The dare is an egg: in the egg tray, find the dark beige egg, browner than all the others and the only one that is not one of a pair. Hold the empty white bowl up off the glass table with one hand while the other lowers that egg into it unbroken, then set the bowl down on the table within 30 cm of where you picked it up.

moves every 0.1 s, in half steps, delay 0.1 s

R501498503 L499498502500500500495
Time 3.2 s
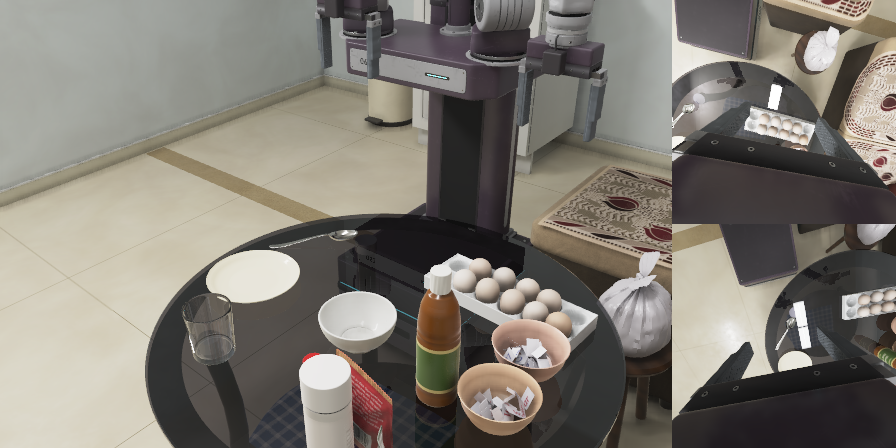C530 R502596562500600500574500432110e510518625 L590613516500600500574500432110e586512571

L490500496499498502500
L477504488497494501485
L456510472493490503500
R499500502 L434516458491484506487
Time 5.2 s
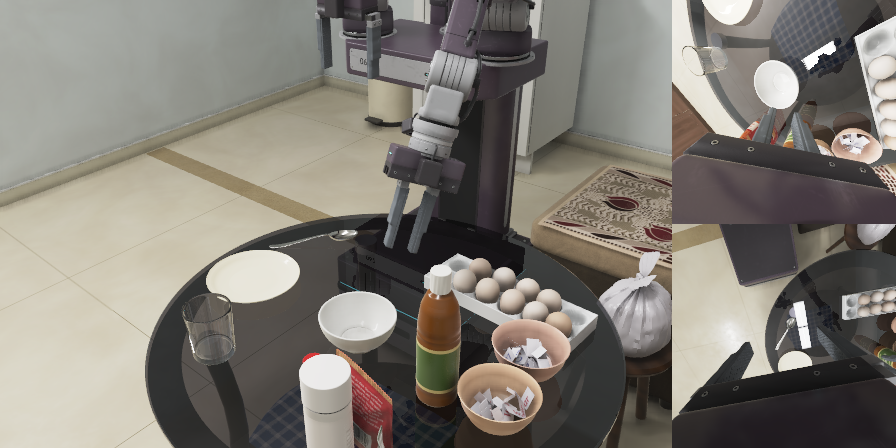C530 R502596562500600500574500432110e510518625 L519639468470591472595532503028e560549541

hold
hold
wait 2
L501496503
hold
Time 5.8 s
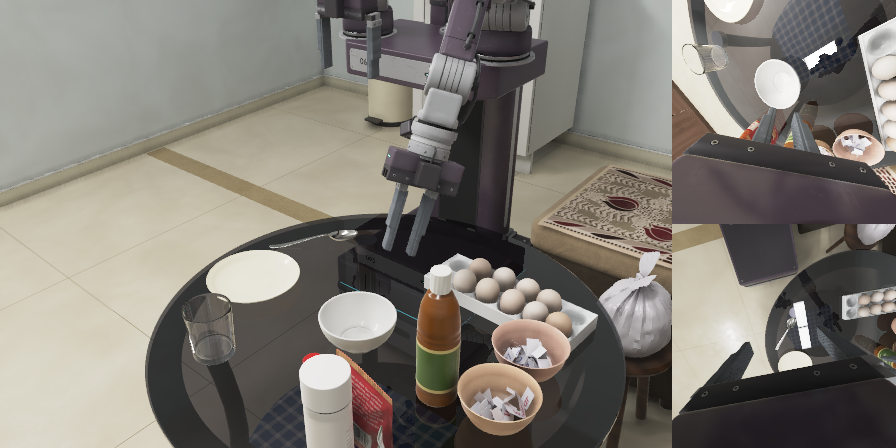C530 R502596562500600500574500432110e510518625 L518640467470591471594533504028e560550541

L501496503
L501496503
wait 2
L501498503
R499508502e500510500 L501508503e500510500
R499524502e500526500 L501522503e500526500
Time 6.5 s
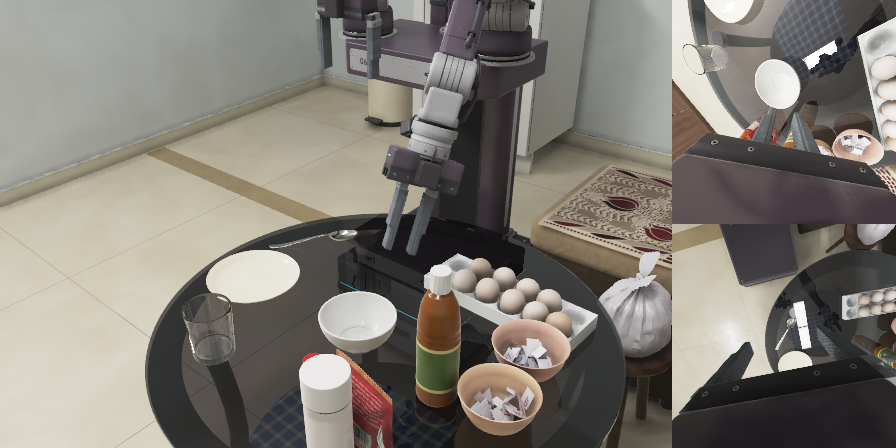C530 R502596562500600500574500432110e510518625 L519640468470591471594533504028e560550541

R501540503e500540500 L499538502e500540500
R501550503e499544497 L499548502e499548497
R501548503e499542497 L501546503e499546497
R501540503e500540500 L501538503e500540500
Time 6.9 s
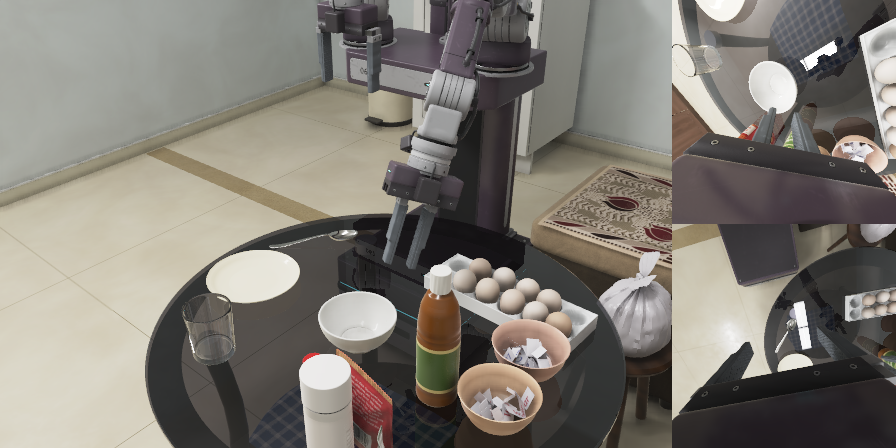C530 R502604562500600500574500432110e510525625 L519648468470591471594533504028e560557541

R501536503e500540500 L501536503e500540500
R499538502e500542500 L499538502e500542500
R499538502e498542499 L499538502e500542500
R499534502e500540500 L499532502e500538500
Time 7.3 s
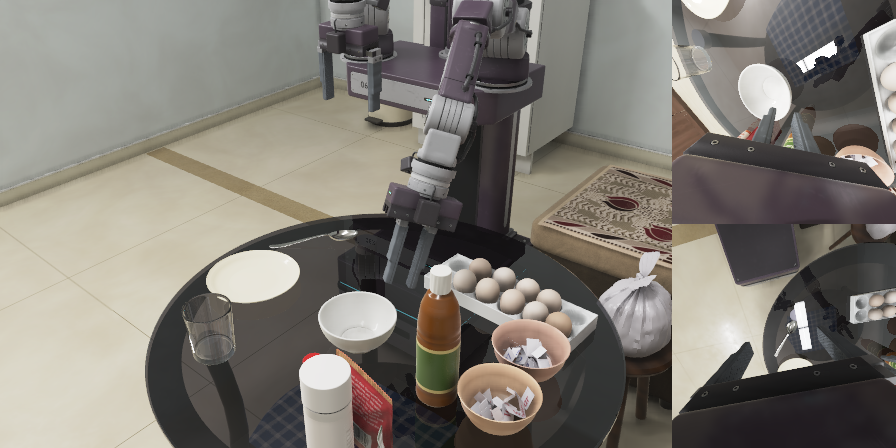C530 R502613562500600500574500432110e510534625 L519657468470591471594533504028e560566541

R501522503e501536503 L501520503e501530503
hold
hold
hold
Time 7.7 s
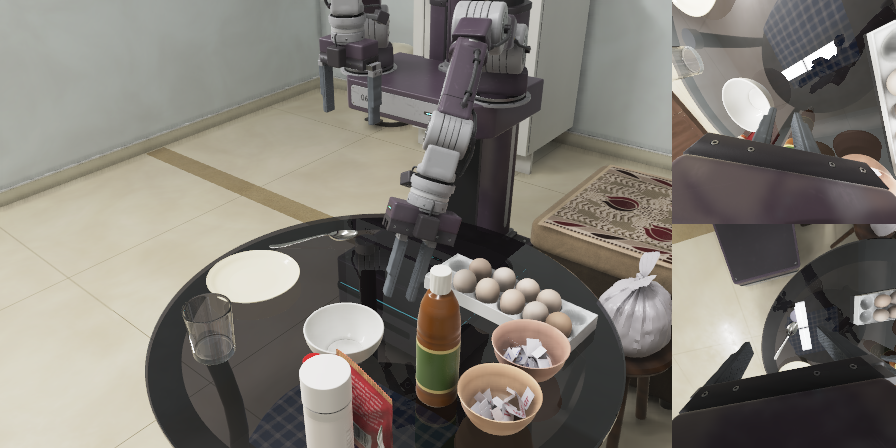C530 R502619562500600500574500432110e510540625 L519662468470591471594533504028e560572541

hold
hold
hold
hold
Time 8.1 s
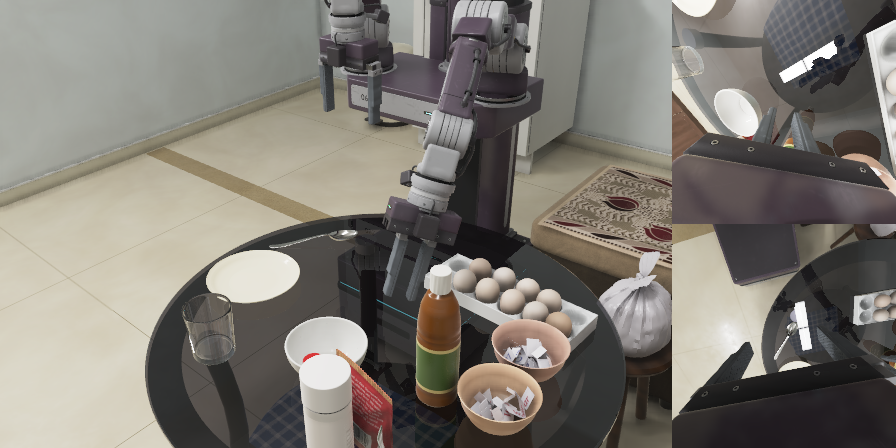C530 R502619562500600500574500432110e510540625 L519662468470591471594533504028e560572541

L490498501504492509500
L479498503510482518500
L471498505516472527500
L466496505519466533500
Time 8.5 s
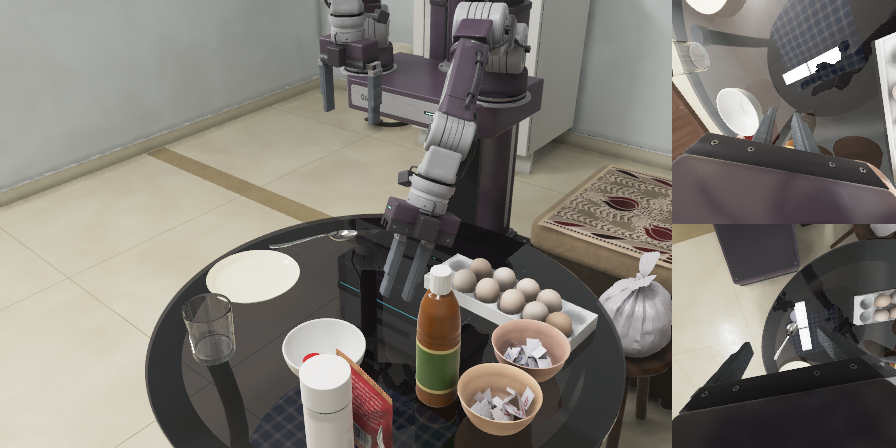C530 R502619562500600500574500432110e510540625 L516662468466590472592539511028e560573541

L466494505521462537500
L467496503521460537500
L468496501522458536500
L470496502523458534500
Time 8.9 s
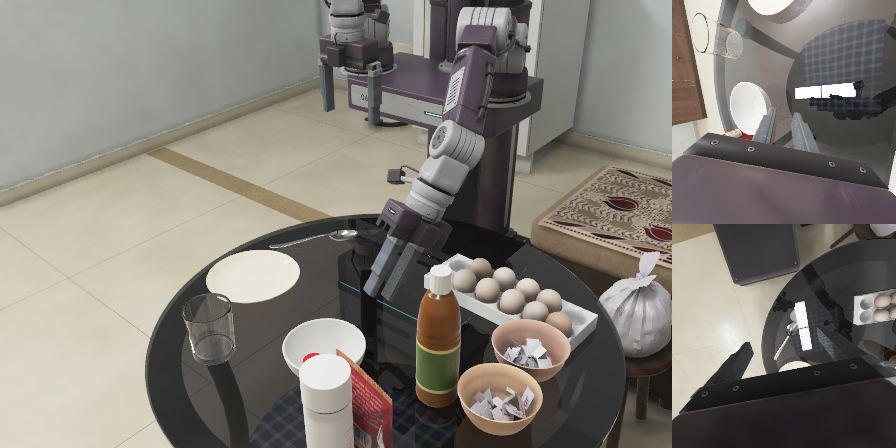C530 R502619562500600500574500432110e510540625 L509662468450583474572556542028e562575539

L472496503525458532500
L473494502525458532500
L471494501525456532500
L471496501526456531500
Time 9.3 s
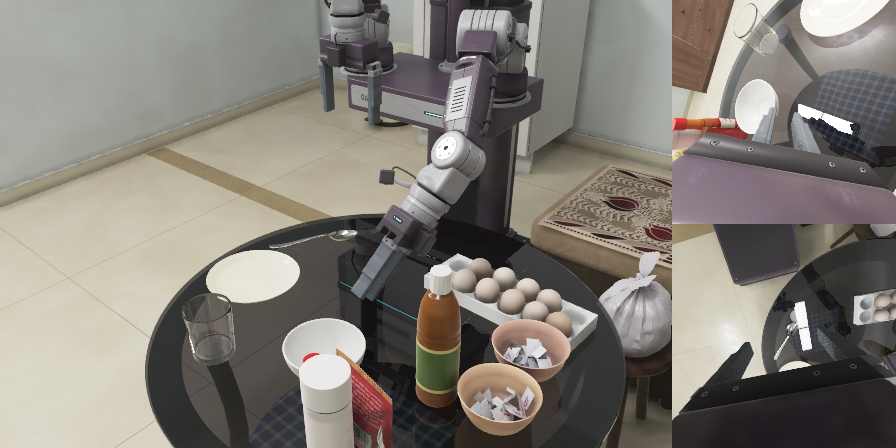C530 R502619562500600500574500432110e510540625 L503661468440574470539560570028e562576539

L472496499527456529500
L472496499525456528500
L471498501524458525500
L474498500523462524500
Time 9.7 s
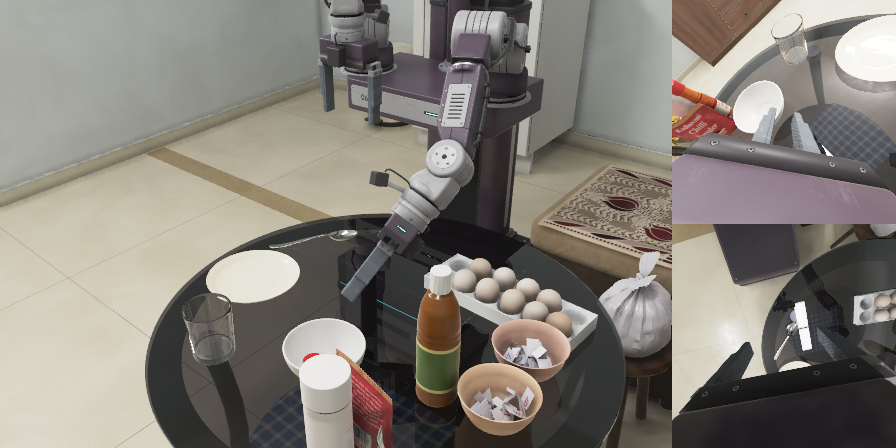C530 R502619562500600500574500432110e510540625 L497661468435567463500548588028e559576540

L478498500517470518500
L484500499511480512500
L490498501506490506500
L497498501
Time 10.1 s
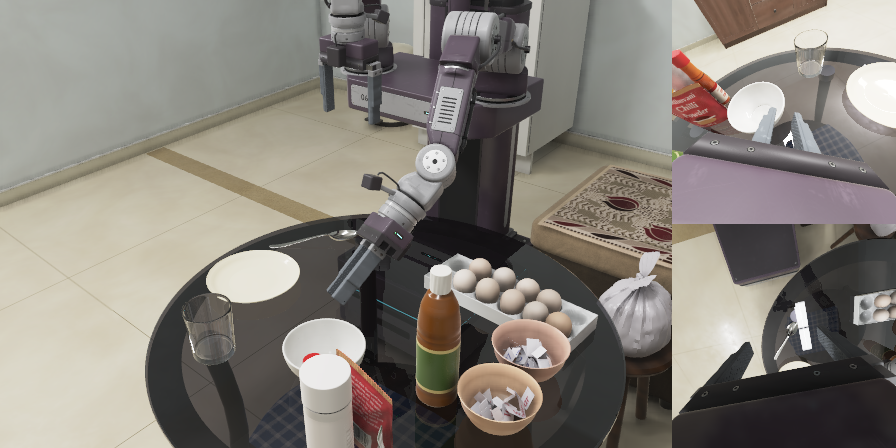C530 R502619562500600500574500432110e510540625 L492661467435563457473534590028e556577541

hold
hold
L492504495
L483510486
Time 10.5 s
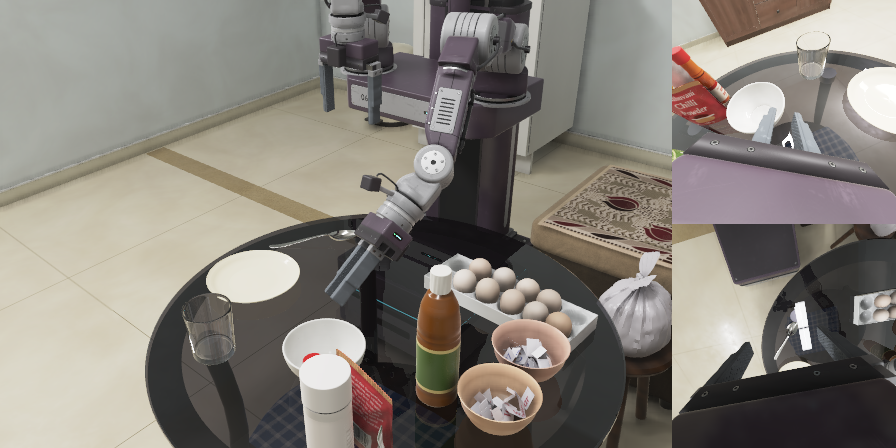C530 R502619562500600500574500432110e510540625 L492661467436563457472533590028e556577541

L476516482
L474520481
L473522483
L475522484
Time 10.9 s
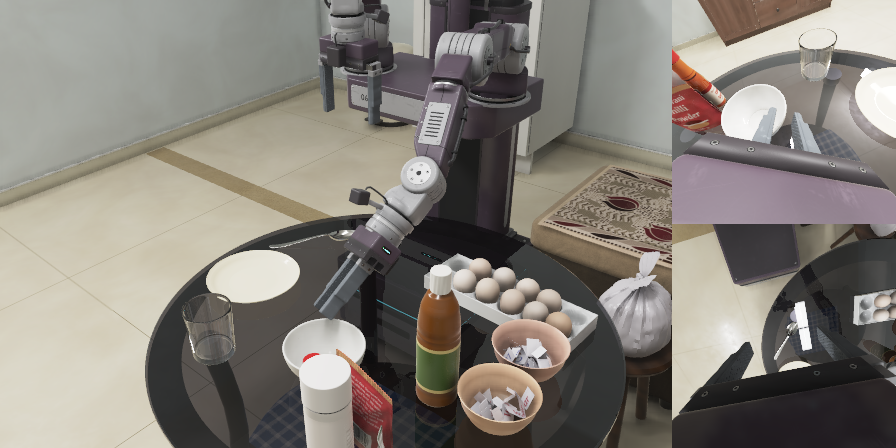C530 R502619562500600500574500432110e510540625 L486666463436563457472533590028e554585540

L476520485
L480516487
L484512492
L487508494
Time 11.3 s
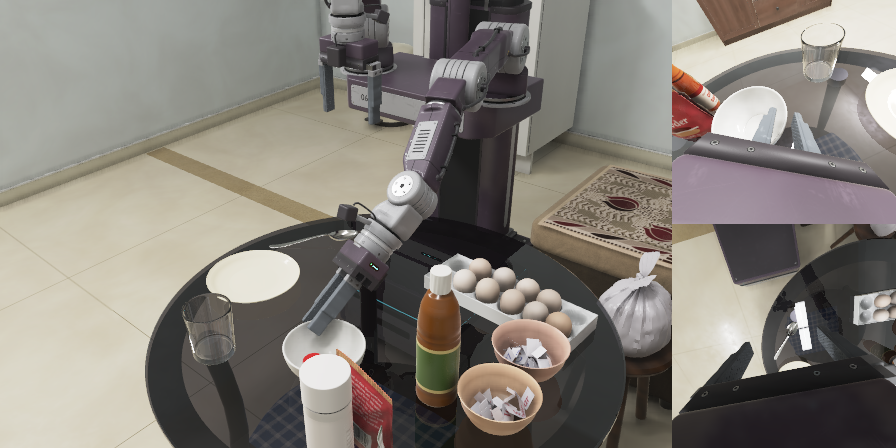C530 R502619562500600500574500432110e510540625 L482671459436563457472533590028e552597539

hold
hold
hold
L501498503500500500472
hold
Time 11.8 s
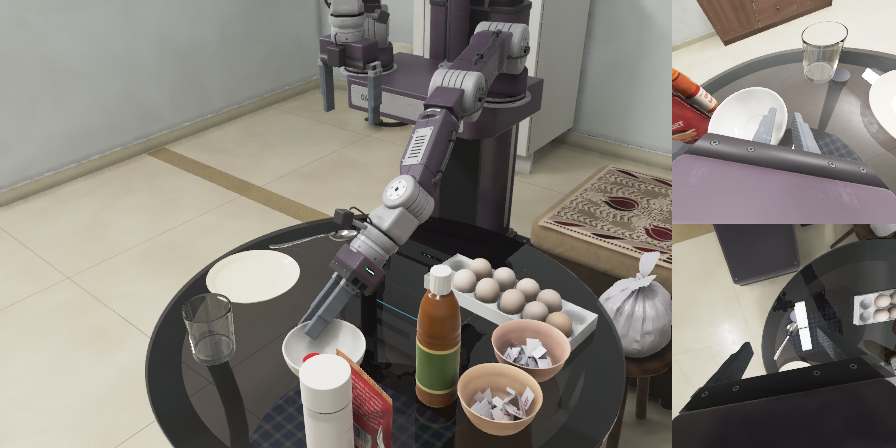C530 R502619562500600500574500432110e510540625 L480672459436563457472533590028e551602540

hold
L500494500
hold
hold
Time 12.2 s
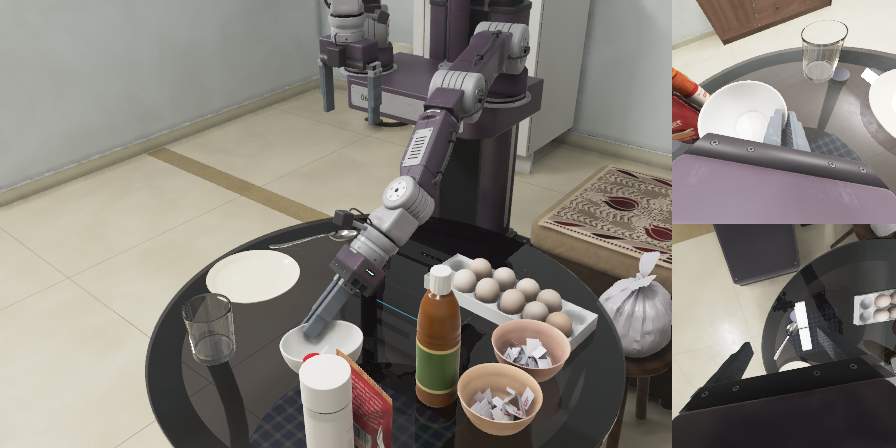C530 R502619562500600500574500432110e510540625 L480672459436564457472532590010e551602540

L501492503
L503480507
L507468514497502501500
L515464529498508499500
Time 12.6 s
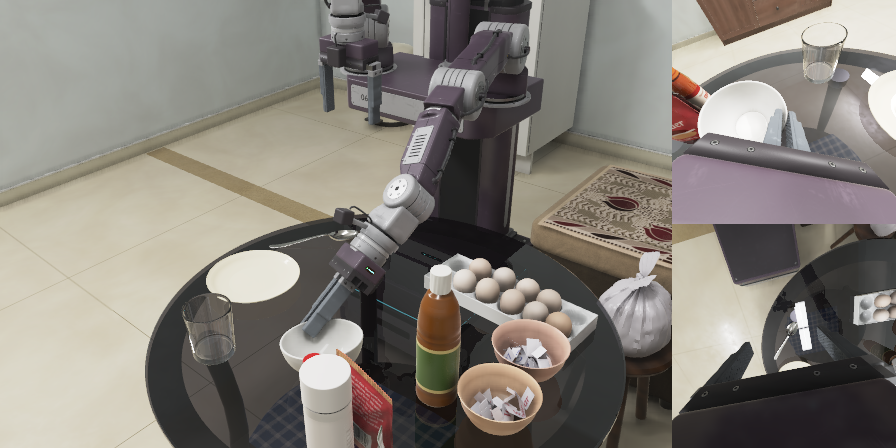C530 R502619562500600500574500432110e510540625 L481671459435563457472532590010e551600540

L521468545500518500500
L527478558500528500500
L532486568500534500500
L538492579498536499500
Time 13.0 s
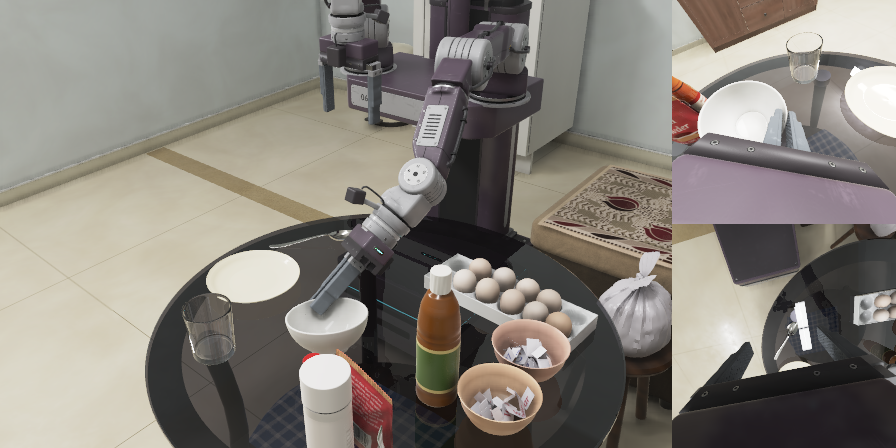C530 R502619562500600500574500432110e510540625 L485665467431563465483533593010e554586539

L539496587500538500500
L541498588500540500500
L543500589500540500500
L545498590500540500500
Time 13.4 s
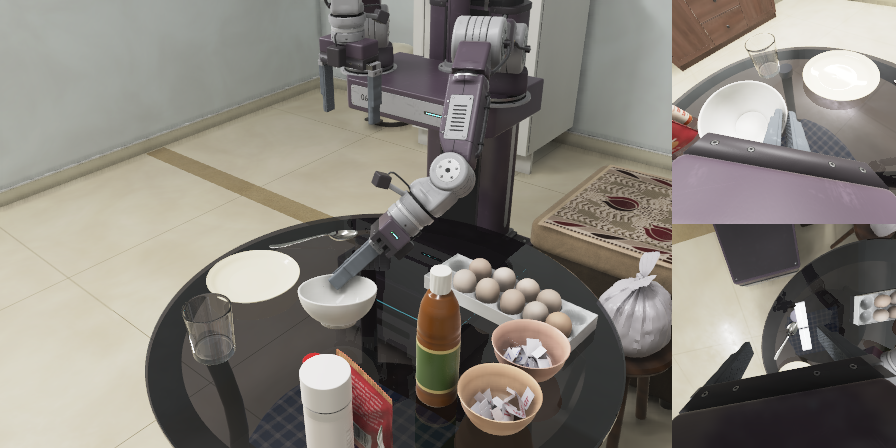C530 R502619562500600500574500432110e510540625 L493664484424563484508533594010e561577539

L545498590501540498500
L543500585501538498500
L539504580500538500500
L536510570500534500500
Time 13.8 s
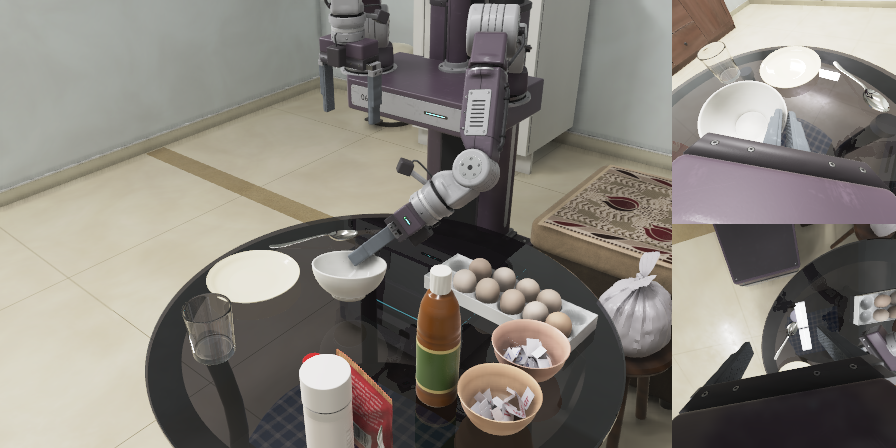C530 R502619562500600500574500432110e510540625 L502664502423563506534533588010e566573539

L531516560500528500500
L522522543500518500500
L514528526
L507524512
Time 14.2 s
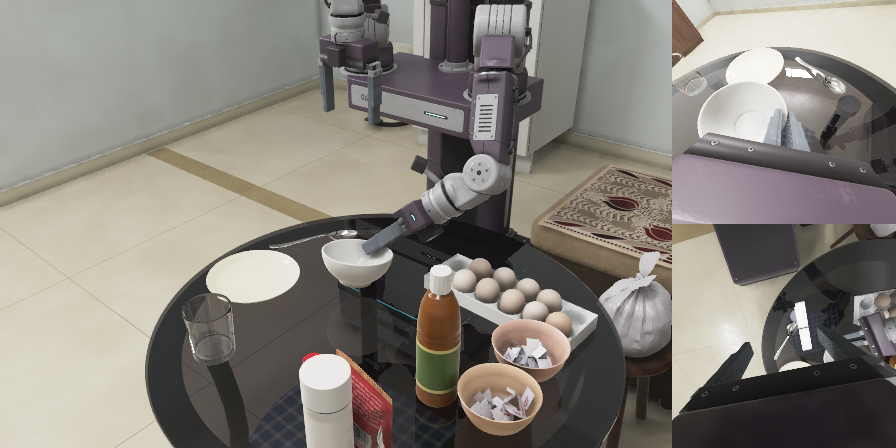C530 R502619562500600500574500432110e510540625 L508668515425563521550533580010e568574538

L504516505
L501506503
hold
hold
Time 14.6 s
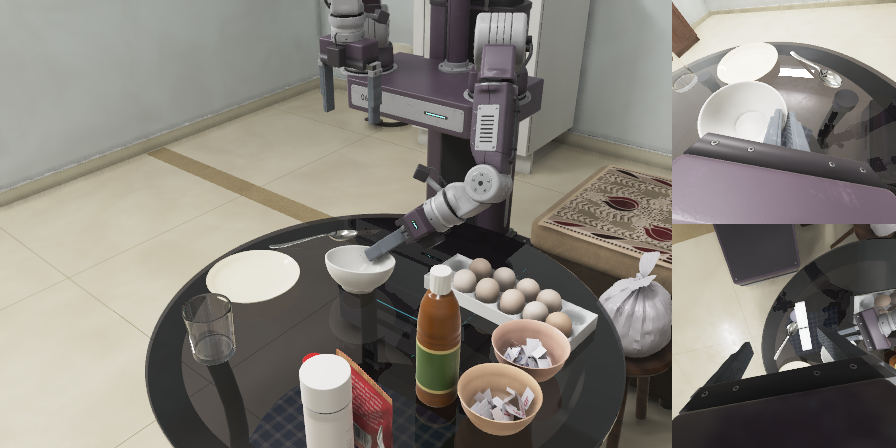C530 R502619562500600500574500432110e510540625 L509672516425563522551533580010e568577537

hold
L502496501508500495500
L502496504516500489500
L502498504519500489500
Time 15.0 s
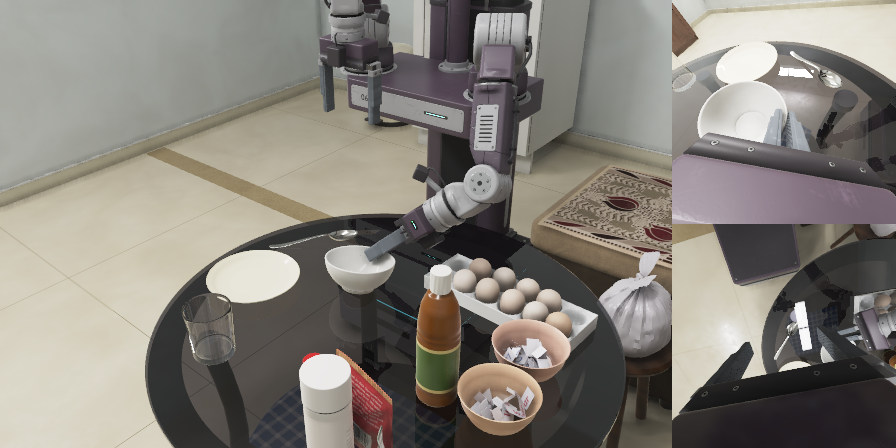C530 R502619562500600500574500432110e510540625 L509672516427564523552530580010e568577537

L502498504515500491500
L502496504512500493500
L502498504508500495500
L501500503504500498500
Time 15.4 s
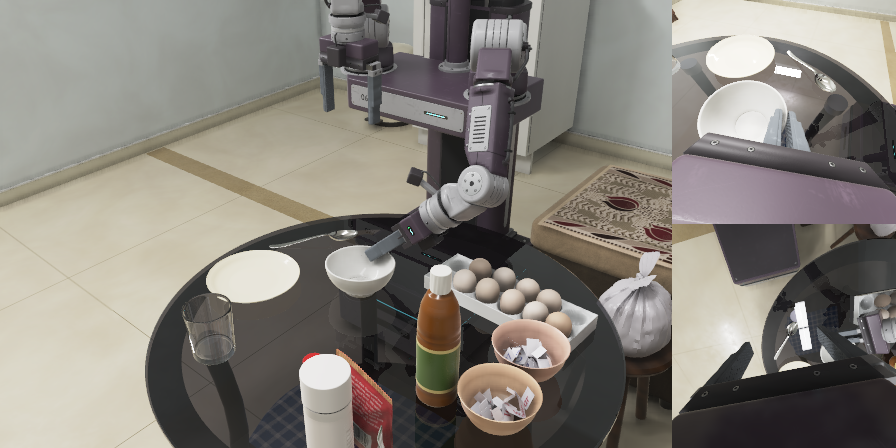C530 R502619562500600500574500432110e510540625 L509672517432566532553516583010e567579536

hold
hold
L500498500499500502500
hold
hold
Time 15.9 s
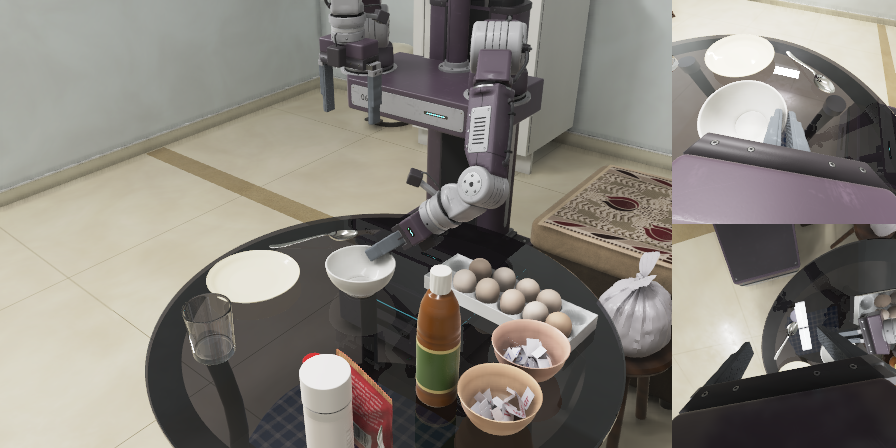C530 R502619562500600500574500432110e510540625 L509672517432565533554514583010e567580536

L499498502
hold
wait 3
L502496501499500502515
L501498503500500500500
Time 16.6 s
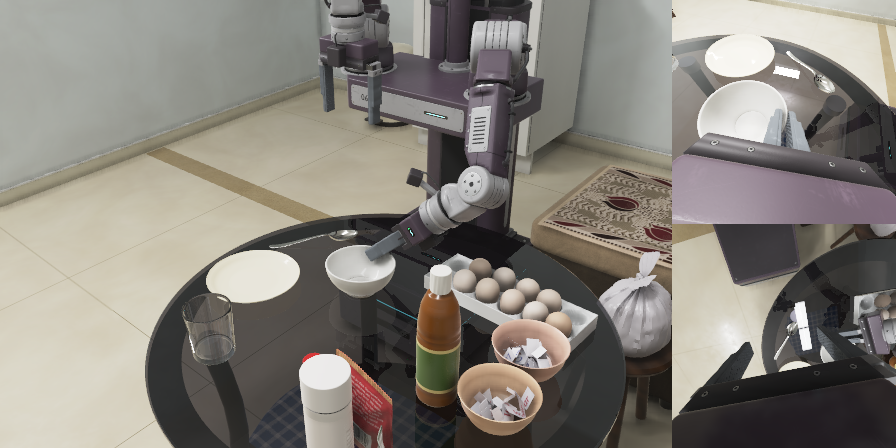C530 R502619562500600500574500432110e510540625 L509672517432565532553515583010e567580536

L499498502
hold
hold
L508492498501500498500
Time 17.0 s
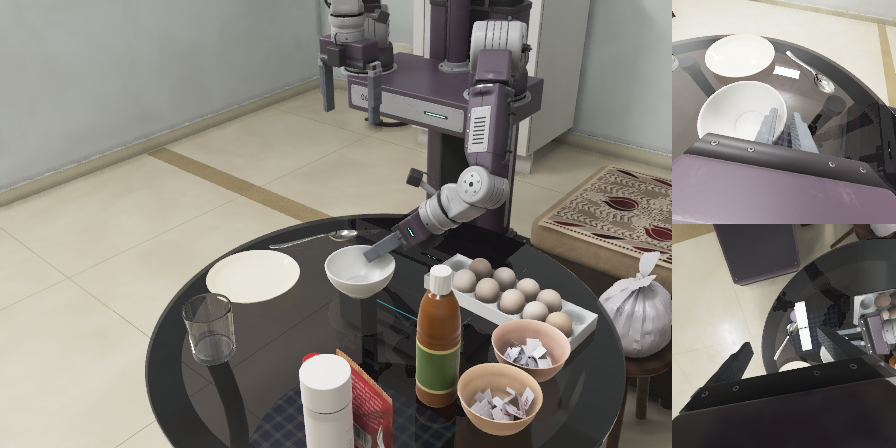C530 R502619562500600500574500432110e510540625 L509672517432565533553514583025e567580536

L519482493
L534468484494504498500
L552458474484514499500
L562456466474524500500
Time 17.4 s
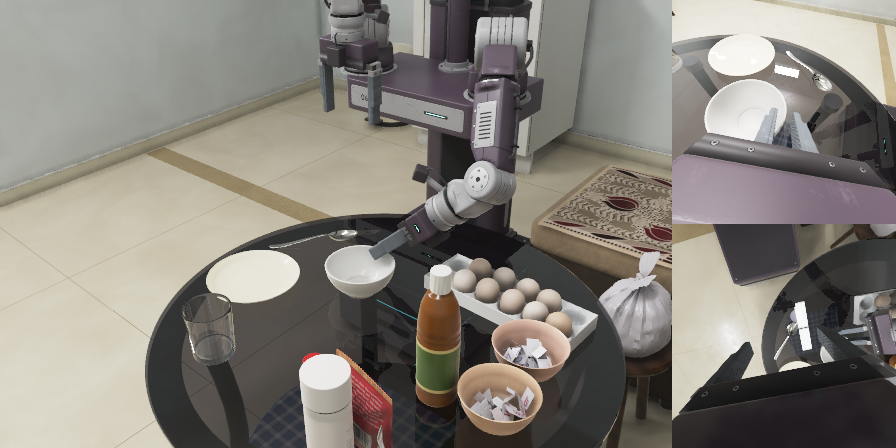C530 R502619562500600500574500432110e510540625 L513668515433567532554515583025e569577536

L564464463464534501500
L560472462460540500500
L558478461460542500500
L555482462461544499500
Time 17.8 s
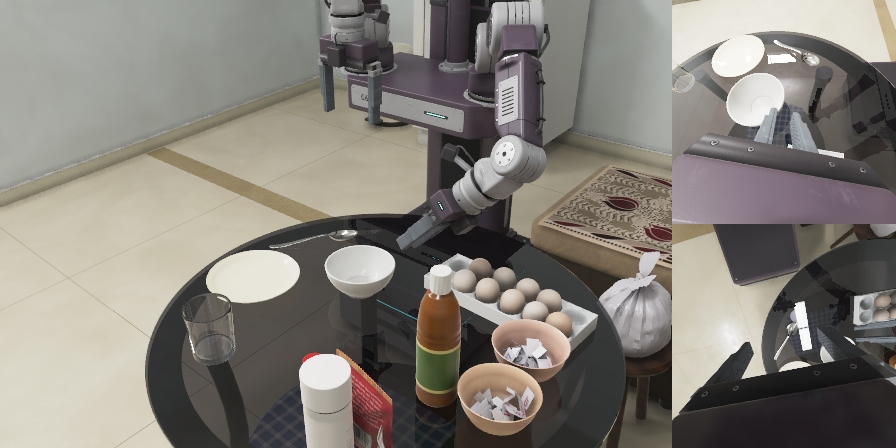C530 R502619562500600500574500432110e510540625 L527661507440574530571533562025e575572537

L555486462459544497503
L553490462460544496500
L551494461463544495505
L551494461463546495500
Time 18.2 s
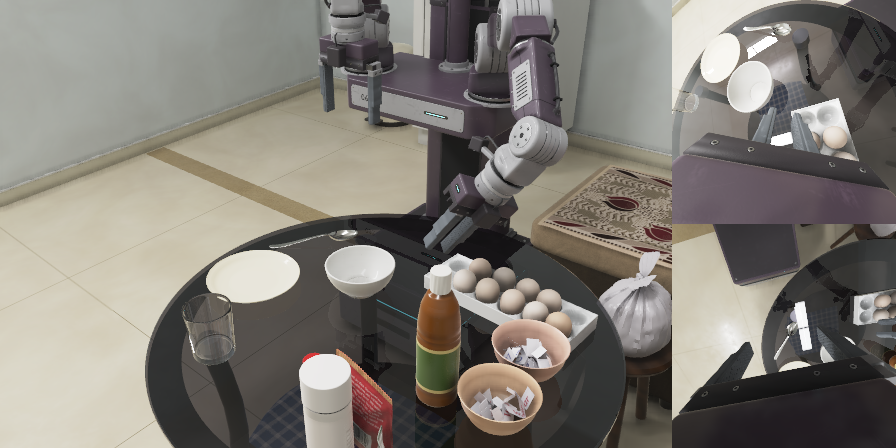C530 R502619562500600500574500432110e510540625 L539658498450583524586545524028e578570537

R499498502500500500493 L550494463464546494503
R497504493498500499500 L550492463465546492500
R493516481494498498482 L551494461466546490503
R489534462488496497500 L551494461467548488500
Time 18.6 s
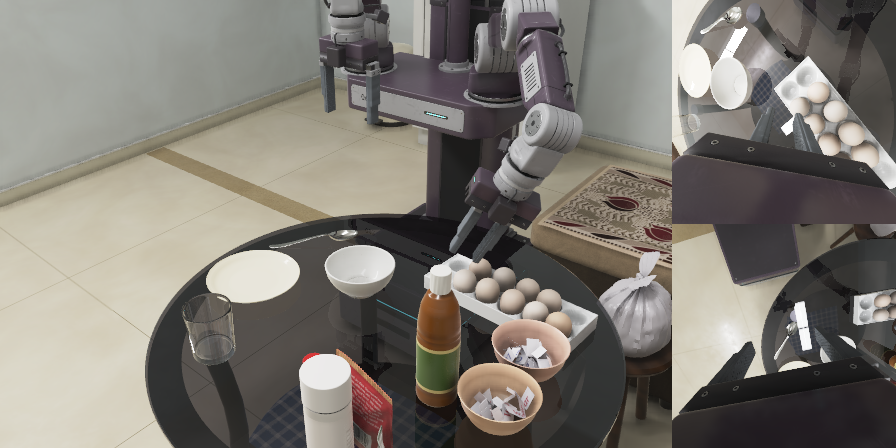C530 R502619562500600500574500432103e510541624 L550657490461591516589542481033e580570537

R483550442483494494475 L551494461470548488503
R479564425475492491500 L552492460471548486500
R477574414468492494469 L552492460472550484510
R474578410464496496500 L553492458473550483500
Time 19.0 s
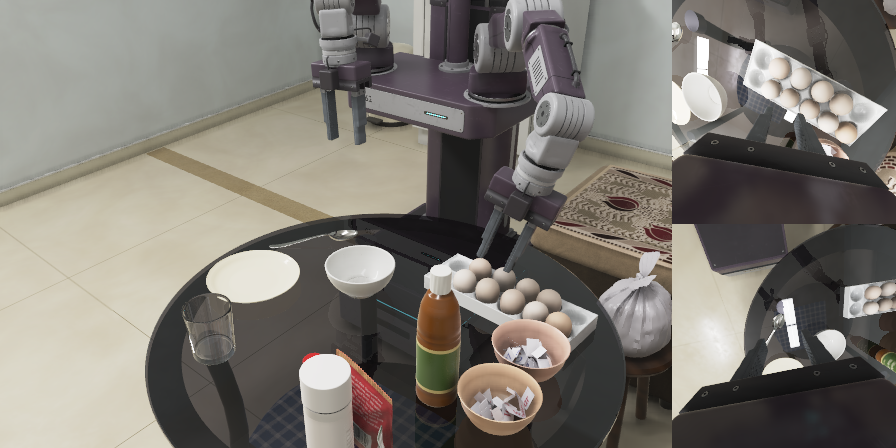C530 R499630550505599488576488436060e507546618 L562656481473596507578526443039e582571537

R474578410462498500500 L556492457474550481500
R474574415465500503500 L560496455475550479500
R475572420468502506500 L561502453478550479500
R480566430472504506500 L557516456481546478500
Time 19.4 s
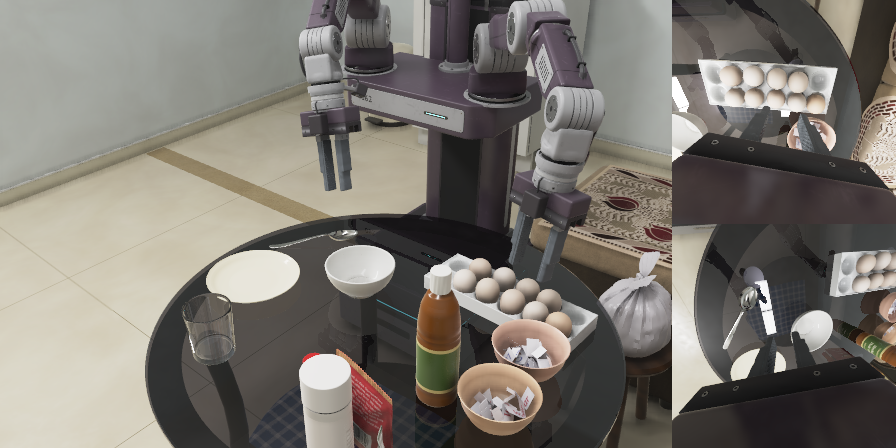C530 R494647530507594465577473443028e502556610 L574655471487599496552503415049e583572536

R485558441479504508500 L551532457482544477500
R491544459484502506500 L537536469486536481500
R496530473491502504500 L518534483491524487500
R499516487494502501500 L506520494494512491500
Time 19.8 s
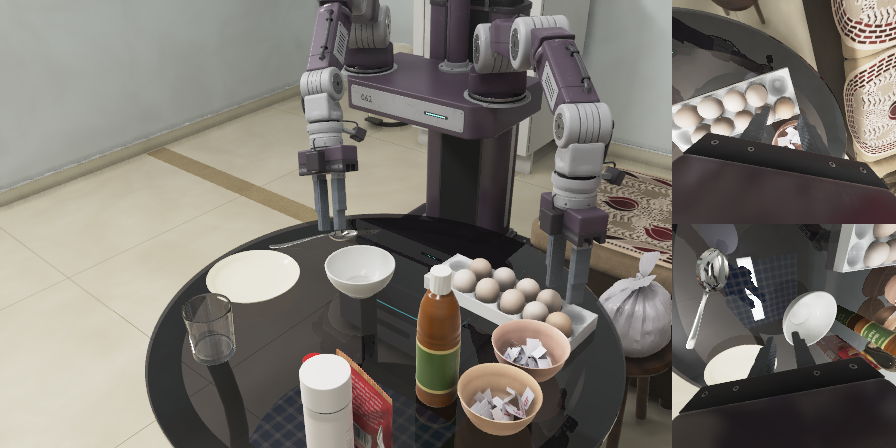C530 R491660517502588452577468445028e501567604 L585661462499599486521486403049e585579534

R500506496
R500500500497500501500 L499498502
hold
hold
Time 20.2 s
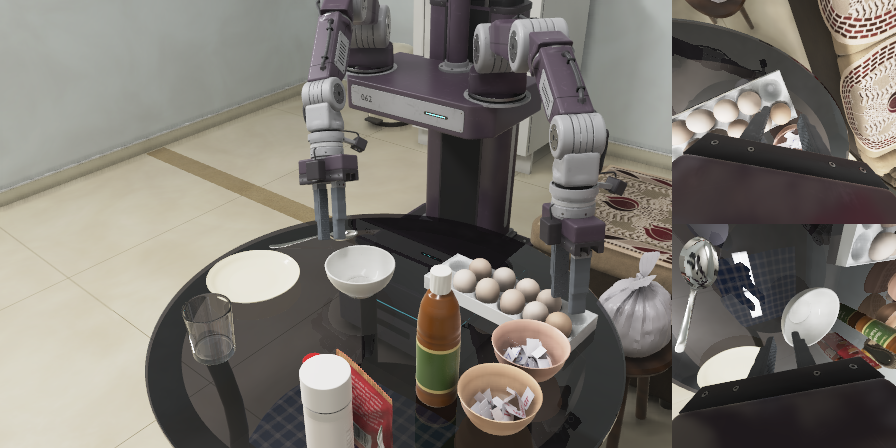C530 R491662515502586450577467446028e501569603 L585664461502599483515483403049e584579534

hold
hold
R500496504
hold
R501496503
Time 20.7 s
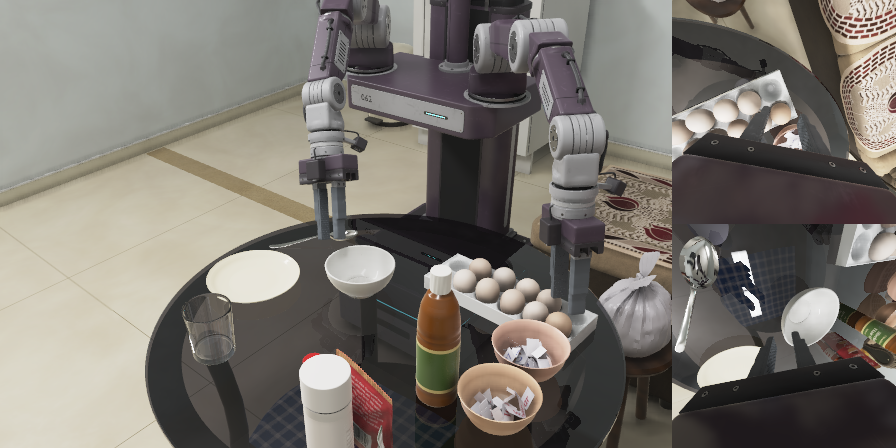C530 R491662516501586449577467446028e501569603 L585664461502599483515483403049e584579534

hold
hold
L502510501
L502522501
L501528498
